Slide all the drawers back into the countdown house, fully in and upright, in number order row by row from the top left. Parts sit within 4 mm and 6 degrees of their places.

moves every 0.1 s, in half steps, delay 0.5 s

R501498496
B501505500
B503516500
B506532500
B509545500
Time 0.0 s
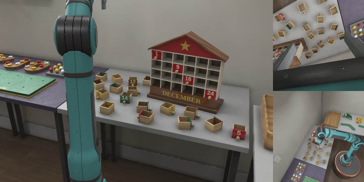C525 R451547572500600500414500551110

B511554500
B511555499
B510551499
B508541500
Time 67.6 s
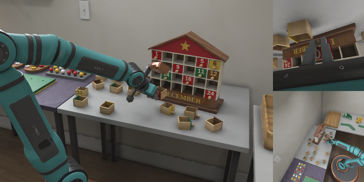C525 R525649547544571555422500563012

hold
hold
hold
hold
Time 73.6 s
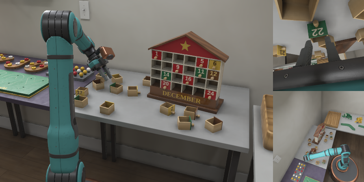C525 R461651608557575466552499585030

hold
hold
R503496497
hold
hold
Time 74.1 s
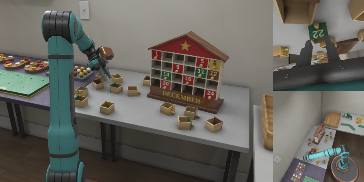C525 R461651608556575465553500585030

hold
R504516495
R509534492
R512550489500502500500
R512554489
R512548489
R511540491
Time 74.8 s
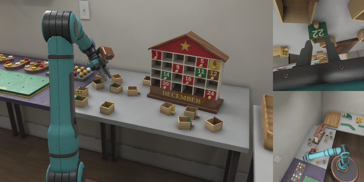C525 R461651608556575465553500585030

R509526492
R506514496
hold
R501500498
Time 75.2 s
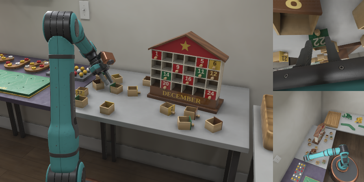C525 R463659607555575465554500584030

R499498497500500500480
hold
R501498498
hold
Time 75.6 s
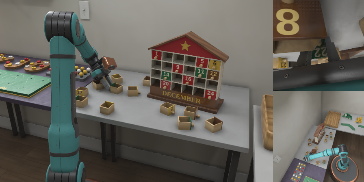C525 R464665606555575464554500584030

hold
R501498496500500500497
R501498496500500500497
R501498498500500500505
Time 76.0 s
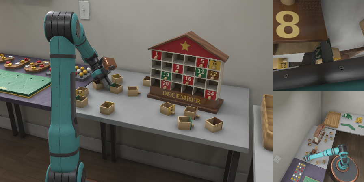C525 R464665606555575464554500584013

R501498498
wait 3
R499474496502498501500
R503452490502492501500
R520428469501476503500
R543422444501458503500
R563428421503442505500
R573440410504432506500
R581460404503428505500
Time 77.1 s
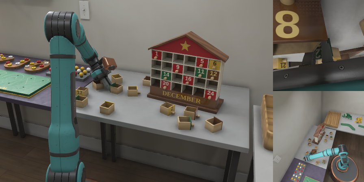C525 R464665605555575464554500584012

R584474403503426505500
R584488403501426504500
R585496405501428503500
R582498413500434500500
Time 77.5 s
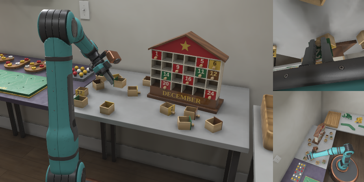C525 R471652597560577478534501594012

R577496422501440498500
R574494431501448496500
R575492436503454497500
R576494440504460495500
